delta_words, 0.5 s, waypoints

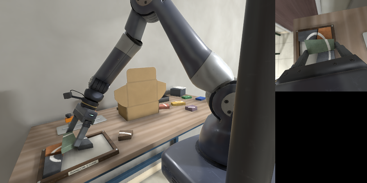R -261 258 434, -45 83 -33, -65 -5 75, 92. Base. Camera 322, -1 21 98, 100 5 0

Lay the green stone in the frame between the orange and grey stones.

R left 2 down 6 tipaway 0 close 10 B500500500
